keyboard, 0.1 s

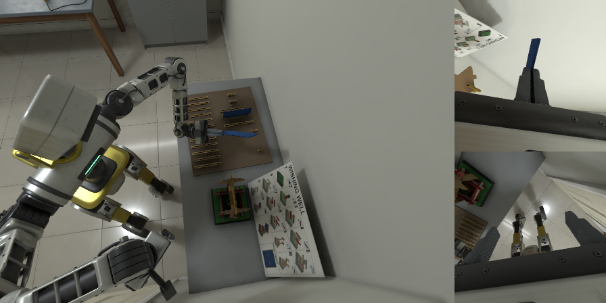R -156 674 -18, 0 100 0, -50 0 -86, 110. L 9 919 488, 91 -35 -23, -5 -64 77, 3. Base. Camera 1123, 4 92 40, 100 -4 0

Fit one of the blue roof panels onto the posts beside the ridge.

L> a2 r3 s11 i3 e1 l2 x3
